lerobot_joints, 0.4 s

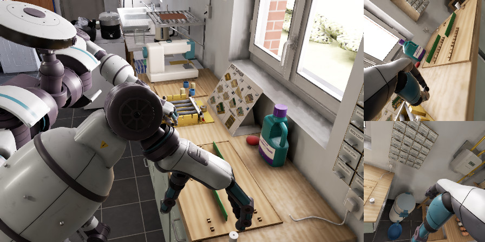R joints 98 72 -46 112 78 -94 34, 622 -424 478, 0 0 -100, 100 0 0, 119, tips 21 -14 152, 30 130 154, 6 130 155. L joints 101 120 -119 139 9 -24 43, 377 514 79, 32 26 -91, -92 32 -23, 2, tips 21 -42 153, 24 -73 155, 9 -55 79. Torso joints 520. Base. Camera 644 -823 922, -14 84 -52, 99 17 1
{"right_j1.pos": 97.8, "right_j2.pos": 72.4, "right_j3.pos": -45.7, "right_j4.pos": 111.6, "right_j5.pos": 78.2, "right_j6.pos": -94.1, "right_j7.pos": 33.7, "right_grip.pos": 100, "right_thumb_x.pos": 21.3, "right_thumb_y.pos": -13.5, "right_thumb_z.pos": 151.9, "right_index_x.pos": 29.9, "right_index_y.pos": 129.6, "right_index_z.pos": 153.6, "right_middle_x.pos": 5.8, "right_middle_y.pos": 130.3, "right_middle_z.pos": 154.5, "left_j1.pos": 100.8, "left_j2.pos": 120.0, "left_j3.pos": -118.9, "left_j4.pos": 138.8, "left_j5.pos": 9.3, "left_j6.pos": -24.2, "left_j7.pos": 43.4, "left_grip.pos": 2, "left_thumb_x.pos": 21.2, "left_thumb_y.pos": -41.9, "left_thumb_z.pos": 153.0, "left_index_x.pos": 24.4, "left_index_y.pos": -73.4, "left_index_z.pos": 154.7, "left_middle_x.pos": 8.8, "left_middle_y.pos": -55.1, "left_middle_z.pos": 79.5, "t1.pos": 520.3, "forward.pos": 0.0, "left.pos": 0.0, "turn_left.pos": 0.0}

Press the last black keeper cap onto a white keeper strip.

{"right_j1.pos": 97.8, "right_j2.pos": 72.4, "right_j3.pos": -45.7, "right_j4.pos": 111.6, "right_j5.pos": 78.2, "right_j6.pos": -94.1, "right_j7.pos": 33.6, "right_grip.pos": 100, "right_thumb_x.pos": 21.3, "right_thumb_y.pos": -13.4, "right_thumb_z.pos": 152.0, "right_index_x.pos": 30.0, "right_index_y.pos": 129.5, "right_index_z.pos": 153.6, "right_middle_x.pos": 5.7, "right_middle_y.pos": 130.2, "right_middle_z.pos": 154.5, "left_j1.pos": 109.1, "left_j2.pos": 117.8, "left_j3.pos": -124.4, "left_j4.pos": 138.1, "left_j5.pos": 14.3, "left_j6.pos": -26.7, "left_j7.pos": 54.8, "left_grip.pos": 0, "left_thumb_x.pos": 22.3, "left_thumb_y.pos": -53.6, "left_thumb_z.pos": 149.1, "left_index_x.pos": 25.9, "left_index_y.pos": -62.2, "left_index_z.pos": 151.0, "left_middle_x.pos": 8.8, "left_middle_y.pos": -55.1, "left_middle_z.pos": 79.4, "t1.pos": 520.1, "forward.pos": 0.1, "left.pos": -0.1, "turn_left.pos": 0.0}
